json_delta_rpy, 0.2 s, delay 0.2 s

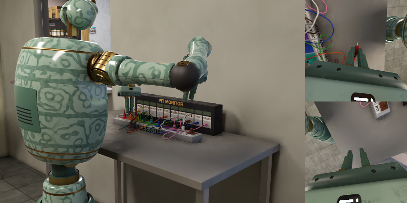R 371 -364 1083, 6 29 -96, 98 -20 0, 23. L 412 40 962, -18 -20 -96, -93 34 10, 11. Base. Camera -723 -1220 1311, 71 68 -18, 70 -72 0

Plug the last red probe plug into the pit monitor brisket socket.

{"left": {"position": {"x": 14.1, "y": 26.9, "z": 5.8}, "rotation": {"roll": 1.9, "pitch": -2.0, "yaw": 7.6}, "grip": 0.00}}
